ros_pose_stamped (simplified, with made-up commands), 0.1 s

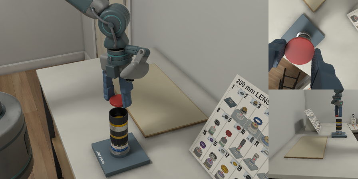R 459 -301 219, 6 -10 -99, 47 -87 12, 55. Base. Camera 172 -1038 757, 33 78 -53, 92 -40 0
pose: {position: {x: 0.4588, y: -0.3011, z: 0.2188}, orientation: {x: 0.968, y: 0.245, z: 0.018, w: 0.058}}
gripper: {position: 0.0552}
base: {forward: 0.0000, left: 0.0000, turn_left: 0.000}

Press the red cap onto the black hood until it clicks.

pose: {position: {x: 0.4518, y: -0.3152, z: 0.2073}, orientation: {x: 0.968, y: 0.244, z: 0.015, w: 0.061}}
gripper: {position: 0.0427}
base: {forward: 0.0002, left: -0.0001, turn_left: 0.000}
